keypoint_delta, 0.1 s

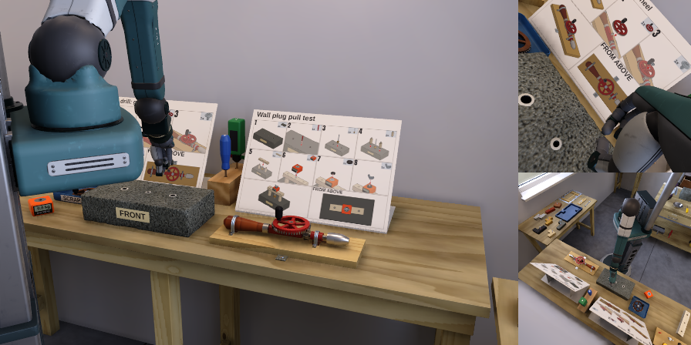R -260 440 1298, 0 100 -1, 8 1 100, 1, tips 18 34 105, 19 56 106, 6 43 72. Base. Camera 557, 0 32 95, 100 0 0

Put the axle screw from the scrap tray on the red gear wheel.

R449500526502500495498500506t500497502i499506502m500500502 B500500500
